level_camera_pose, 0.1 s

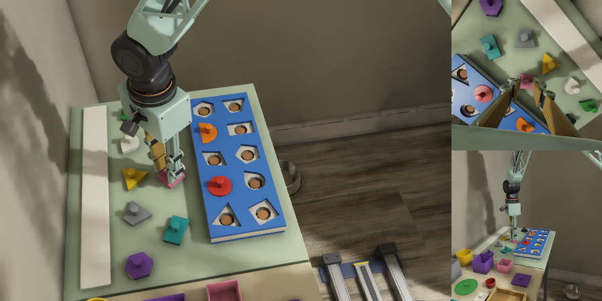R -135 817 596, 0 100 0, -73 0 69, 34. Camera 1644, 0 79 62, 100 0 0
R466704399500600500427500569034

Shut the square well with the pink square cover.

R466706399500600500427500569034
